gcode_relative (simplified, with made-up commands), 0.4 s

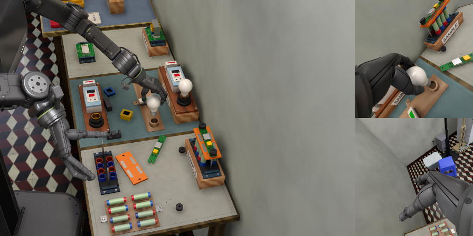R 426 -429 529, 92 0 -39, -19 -88 -44, 81, tips 13 -10 103, 18 89 104, 3 90 105, -11 90 102, -24 88 86. L 532 176 128, 7 -1 -100, -100 1 -7, 47, tips 13 -9 104, 20 -68 105, 5 -69 105, -8 -33 50, -18 -34 45. Base. Camera 565 -1099 1339, 3 70 -71, 100 2 6

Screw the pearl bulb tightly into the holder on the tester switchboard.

T1 G91 G1 X-0.3 Y0.0 Z0.1
T2 G91 G1 X-75.5 Y-4.8 Z6.5 A-4.9 B-9.9 C12.6 S32.3
T2 M100 (ring) 0.1 -1.0 -1.6
T2 M100 (little) -0.2 -1.1 -0.5
